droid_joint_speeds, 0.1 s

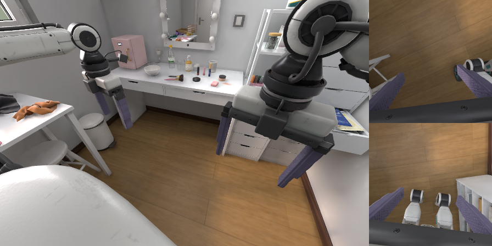R joints 106 7 -82 94 -73 99 -91, 371 34 179, 0 0 -100, 0 -100 0, 128. L joints 27 107 -21 110 107 -92 13, 324 492 133, 0 0 -100, 0 -100 0, 128. Torso joints 271. Base. Head 35 40. Camera 139 49 450, 62 44 -64, 58 -82 0

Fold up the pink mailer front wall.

[0.00, -0.01, 0.00, -0.02, 0.00, 0.00, -0.01, 0.00, -0.01, -0.01, 0.01, -0.01, -0.01, 0.00, -0.01, 0.00, 0.000, 0.000, 0.000, -0.55, 0.00, 0.00]
